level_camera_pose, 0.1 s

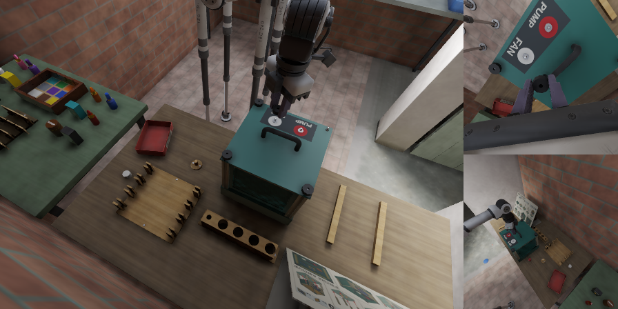R 132 418 414, -1 100 0, 46 1 -89, 27. Base. Camera 748, 3 84 54, 100 -3 0
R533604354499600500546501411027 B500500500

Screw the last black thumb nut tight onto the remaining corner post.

R547600354500600500560500420017
